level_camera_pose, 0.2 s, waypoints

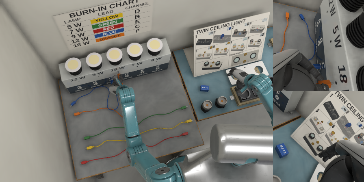R 488 1292 531, 2 100 -7, -27 8 96, 96, tips 15 -12 123, 21 106 124, 4 106 125. L -103 1302 571, 18 45 88, 67 -70 22, 2, tips 17 -35 124, 16 -58 126, 7 -45 63. Base. Camera 1445, -1 93 36, 100 1 0
R622823383502600493473508596096t500500500i500500500m500500500 L474825393518545588567430522002t500500500i500500500m500500500 B500500500

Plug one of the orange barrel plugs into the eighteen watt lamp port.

R622823383502600494473506596096 L474825394518545588567429522001t501487496i502513496
